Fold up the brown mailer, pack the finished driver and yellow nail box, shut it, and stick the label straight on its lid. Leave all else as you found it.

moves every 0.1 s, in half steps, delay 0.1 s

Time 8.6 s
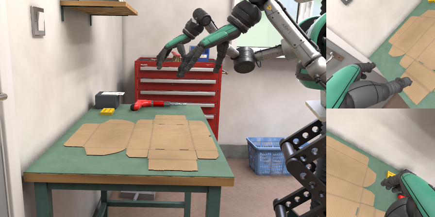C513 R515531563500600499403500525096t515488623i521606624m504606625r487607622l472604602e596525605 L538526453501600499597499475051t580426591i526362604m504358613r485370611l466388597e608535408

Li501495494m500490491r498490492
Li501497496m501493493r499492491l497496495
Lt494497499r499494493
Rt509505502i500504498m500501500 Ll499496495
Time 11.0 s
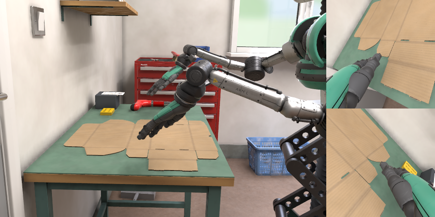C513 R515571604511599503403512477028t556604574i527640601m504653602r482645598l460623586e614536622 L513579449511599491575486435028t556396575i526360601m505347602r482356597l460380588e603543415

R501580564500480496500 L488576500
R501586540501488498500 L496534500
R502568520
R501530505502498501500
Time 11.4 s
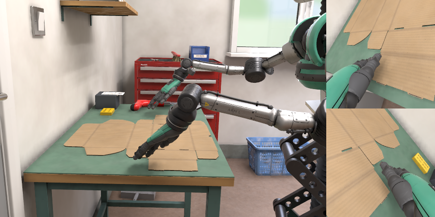C513 R516587614514599504407514467028t556604574i527640601m504653602r482645598l460623586e614538621 L511589449511599490573486433028t556396575i526360601m505347602r482356597l460380588e603546417

R500504500 L500498500
hold
R500500500500500500500
hold
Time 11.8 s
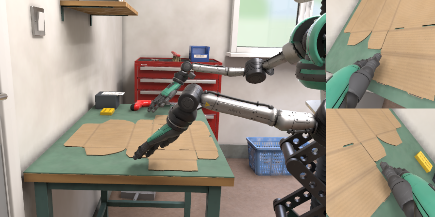C513 R516588614513599505407514467028t556604574i527640601m504653602r482645598l460623586e615538621 L511589449510599490573486433028t556396575i526360601m505347602r482356597l460380588e603546417

R501506498 L502506501
R505524499 L505526503
R515540498 L511540504
R529534499 L526534504
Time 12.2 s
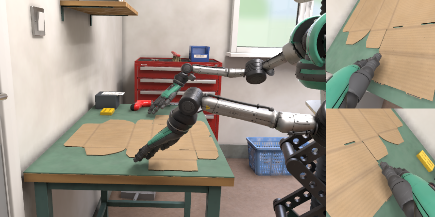C513 R517592614513599505407514467028t556604574i527640601m504653602r482645598l460623586e616540620 L512593450511599491573486433028t556396575i526360601m505347602r482356597l460380588e604547418

R547518500 L544516501
R566506500e562512540 L568508499m500501500
R581504498 L583506499i502498497m500501501
R588504497i500502497 L588506497m500502502
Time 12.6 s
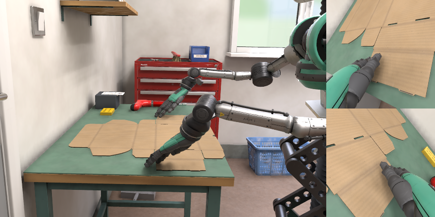C513 R529594614512599505406513467029t556604574i526641600m504654601r482645598l460623586e628543628 L524595450509599491574488434030t556396575i526358599m504345600r482356597l460380588e616547413

R588504497i500503496m500499502 L588504497i502498497
R588504497 L590504498i502498497m501503503e581500490
R587502499i501503495m501498503 L589504500i502498496m501503504
R585502498 L586504501
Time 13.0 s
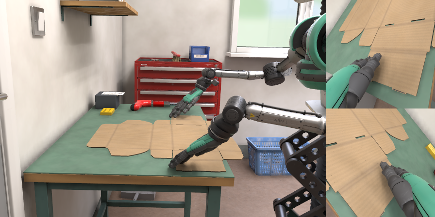C513 R546594614511599505406512467030t556604574i526642599m504655600r482645598l460623586e645542635 L541595450508599492574488434031t556396575i527357598m504345600r482356597l460379588e633547411

R571498499i501503495m501497503 L573500500i501498496
R538488499i501501497m501497503 L539488498i501498495m502504505
R512476500499496497500i500500499 L502478497499504497500i500497494
R510464499503484499500 L475476494505508503500i500498497m501503503
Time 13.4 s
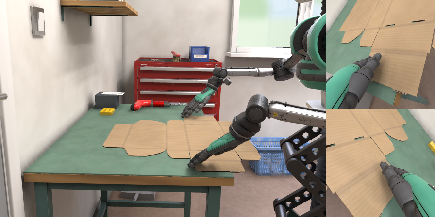C513 R556592613512599505407513466028t556604574i527642599m505652603r482645598l460623586e654538639 L550593449509599491573487433029t556396575i528357597m505348604r482356597l460379588e641546411

R524460498505472503500i499500500m500501499 L465480493511512509500i499498498m500499499
R537458497505464503500i500500499 L461482491513514513500m499498497
R541464494505462503500i500503496 L459488491515516514500
R540482484506462506500 L457502497515514509500i500498498
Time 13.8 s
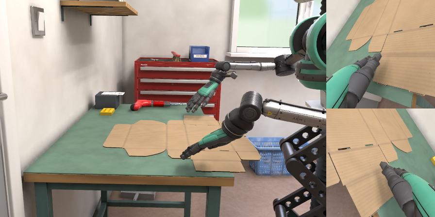C513 R562583613507599511416512446027t556604574i526639602m505653602r482645598l460623586e658531643 L542589448501600500567499425030t556396575i527355596m505347602r482356597l460379588e636547411

R542502474504464505500i501504495 L455514505516512508500
R540508468504464505500 L454518510517512506500
R540508468504462505500 L455518508517512506500i500501501
R543508468504462505500 L455518508517512506500i500502502
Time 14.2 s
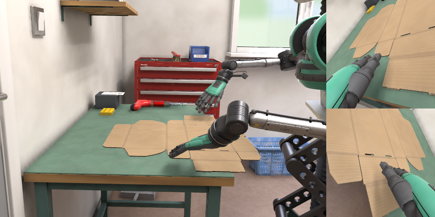C513 R570584607499599516433511426028t556604574i527640601m505653602r482645598l460623586e664525645 L532593450497599512559511420031t556396575i527355595m504347602r482356597l460379588e628549413

R545508469504464505500 L457518509517512506500i500502502
R542508469504464505500 L454520510517514506500
R542508469504462505500 L454520510516514508500
R540508468504462505500 L454518510516512508500
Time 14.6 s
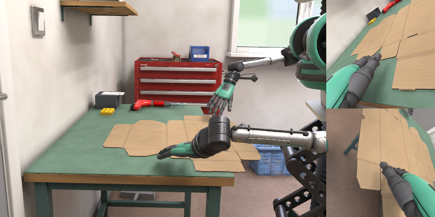C513 R578586601490598518455512412028t556604574i527640601m505653602r482645598l460623586e667520646 L523597452495597525551524417030t556396575i527357597m504347602r482356597l460379588e617553418

R542508469506462506500 L454518510517512506500
R542508469505464508500 L455518508517512506500
R537508473504468505500 L460516508516510505500
R521504485502480501500 L476510504510506503500
